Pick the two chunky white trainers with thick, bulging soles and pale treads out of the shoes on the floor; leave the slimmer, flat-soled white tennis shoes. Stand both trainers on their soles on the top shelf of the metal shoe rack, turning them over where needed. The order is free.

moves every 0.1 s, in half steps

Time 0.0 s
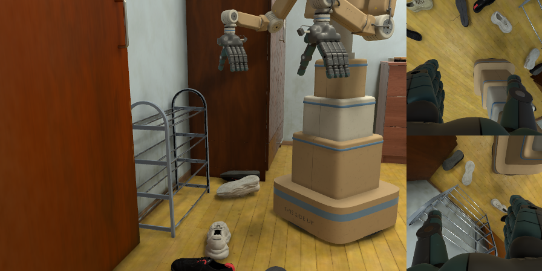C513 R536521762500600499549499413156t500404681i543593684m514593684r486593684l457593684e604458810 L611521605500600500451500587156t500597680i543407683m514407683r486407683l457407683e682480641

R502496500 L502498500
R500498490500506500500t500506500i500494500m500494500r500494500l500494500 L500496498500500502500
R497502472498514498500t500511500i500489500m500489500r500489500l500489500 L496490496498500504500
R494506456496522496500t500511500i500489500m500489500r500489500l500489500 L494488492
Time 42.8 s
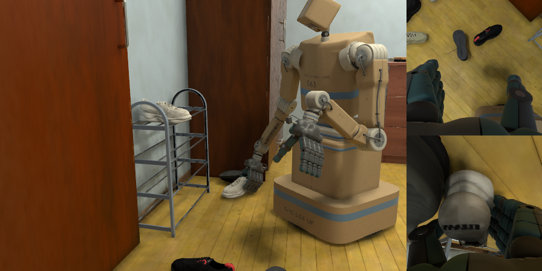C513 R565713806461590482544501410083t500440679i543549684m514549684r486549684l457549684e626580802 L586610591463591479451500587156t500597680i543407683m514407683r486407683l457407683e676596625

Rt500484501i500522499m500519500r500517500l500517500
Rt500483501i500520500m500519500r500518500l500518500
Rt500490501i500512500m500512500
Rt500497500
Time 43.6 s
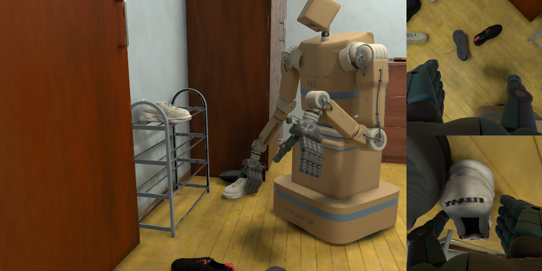C513 R563712805465592482547501412118t500426680i543570684m514570684r486570684l457570684e625579802 L586610591463591479451500587156t500597680i543407683m514407683r486407683l457407683e676596625

R478488491504492492500
R476490489506492490500
R472492489507490488500
R472496489507490488500
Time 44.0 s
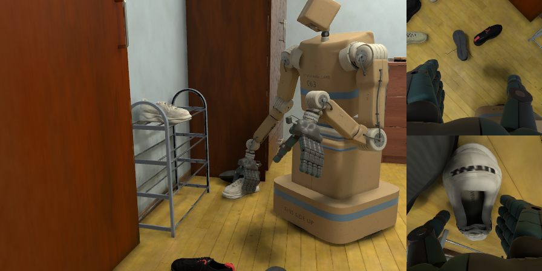C513 R557711803474595484553501415117t500427680i543570684m514570684r486570684l457570684e621579803 L586610591463591479451500587156t500597680i543407683m514407683r486407683l457407683e676596625

R474500489505490488500
R484500493504494492500
R494496498502498498500
hold
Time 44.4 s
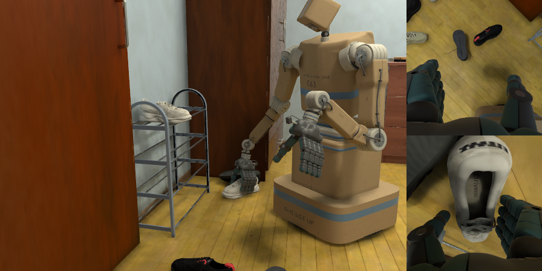C513 R554711801479597485557500418118t500427680i543570684m514570684r486570684l457570684e616580802 L586610591463591479451500587156t500597680i543407683m514407683r486407683l457407683e676596625

hold
Rt500503500i500498500m500498500r500498500l500498500
Rt500508500i500492500m500492500r500492500l500492500
Rt500512500i500489500m500489500r500489500l500489500
Rt500512500i500489500m500489500r500489500l500489500
Rt500512500i500489500m500489500r500489500l500489500
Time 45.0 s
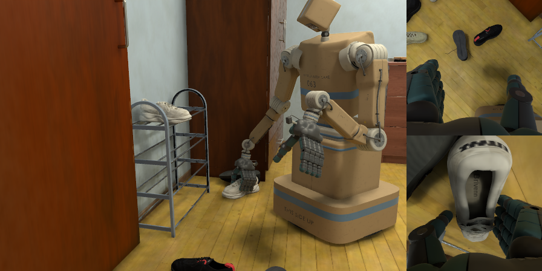C513 R554711801478597485556500417099t500435680i543561684m514561684r486561684l457561684e616580802 L586610591464591479451500587156t500597680i543407683m514407683r486407683l457407683e676596625

Rt500512500i500489500m500489500r500489500l500489500
Rt500512500i500489500m500489500r500489500l500489500
Rt500512500i500488500m500488500r500488500l500502500
Rt500499500i500488500m500488500r500501500
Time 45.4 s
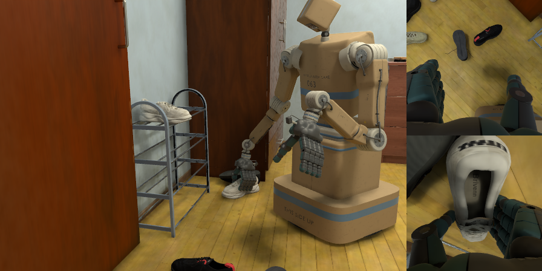C513 R554711801479597485557500418081t500444680i543551684m514551684r486551684l457551684e616580802 L586610591464591479451500587156t500597680i543407683m514407683r486407683l457407683e676596625

Rt500499500i500488500m500488500
hold
Ri500488499m500488499
Ri500488499m500488499
hold
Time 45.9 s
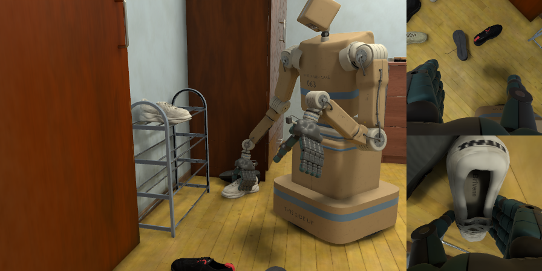C513 R554711801478597485556500417081t500442680i543549684m514549684r486549684l457549684e616580802 L586610591464591479451500587156t500597680i543407683m514407683r486407683l457407683e676596625

Ri500488500m500488500
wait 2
Rt500500499i500500499m500488499
hold
Rt500501500i500499499m500499499r500499499l500499499
Rt500512500i500494499m500494499r500494499l500495499
Rt500524498i500490499m500490499r500490499l500490499
R500494500t500532495i500487498m500487498r500487498l500487498
R500476498t500530495i500487498r500487498
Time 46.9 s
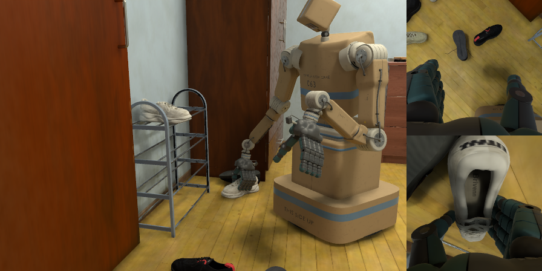C513 R554711801479597485557500417075t500446680i543547684m514547684r486547684l457547684e616580802 L586610591464591479451500587156t500597680i543407683m514407683r486407683l457407683e676596625

R500454498t500531495i500485498m500486498r500485498l500485498
R496430498t500529495i500485498m500485498r500485498l500485498
R492414496i500485498r500485498l500485498
R488408491
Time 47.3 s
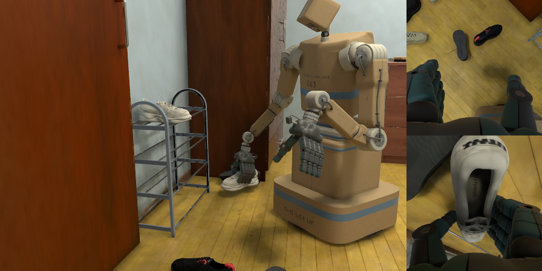C513 R553699801478597485556500417070t500448680i543544684m514544684r486544684l457544684e622572811 L586610591463591479451500587156t500597680i543407683m514407683r486407683l457407683e676595625

R484408489
R481418487
R484434489
R490460492
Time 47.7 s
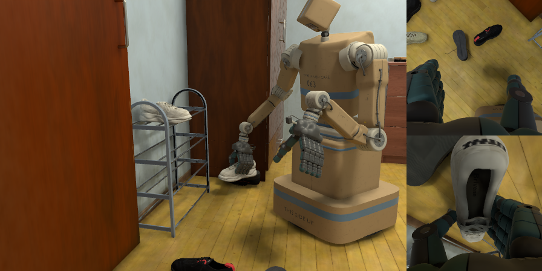C513 R550683799478597486556500417070t500448680i543544684m514544684r486544684l457544684e623562821 L586610591463591479451500587156t500597680i543407683m514407683r486407683l457407683e676595625

hold
hold
hold
R489470486500496498500
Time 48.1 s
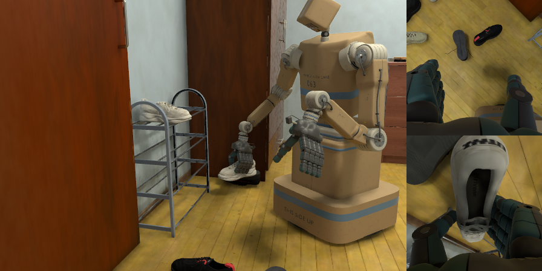C513 R549681798478596485556500417070t500448680i543544684m514544684r486544684l457544684e623561821 L586610591464591479451500587156t500597680i543407683m514407683r486407683l457407683e676596625

R481448471502492494500
R472428457502490492500
R474422451502492492500
R472414443504492492500
